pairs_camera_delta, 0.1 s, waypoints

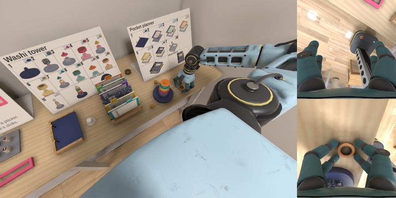R 201 -72 678, 0 52 86, 62 67 -41, 34, tips 19 -25 131, 19 25 131, -19 25 131, -19 -25 131. L -470 314 169, 0 53 85, 50 -74 45, 112, tips 19 66 131, 19 -66 131, -19 -66 131, -19 66 131. Base. Head -40 59. Camera 557, 0 -52 -85

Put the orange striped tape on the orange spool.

R: position x=+0 y=+0 z=+1 rotation rx=+0.0 ry=-0.1 rz=+0.1 grip=-22 thumb thumb_x=+0 thumb_y=+9 thumb_z=+0 index index_x=+0 index_y=-9 index_z=+0 middle middle_x=+0 middle_y=-9 middle_z=+0 ring ring_x=+0 ring_y=+9 ring_z=+0 | L: position x=+0 y=+0 z=+0 rotation rx=-0.1 ry=-0.1 rz=+0.2 | base forward=+0 left=+0 turn_left=+0.0 | head pan=+0.8 tilt=+0.0
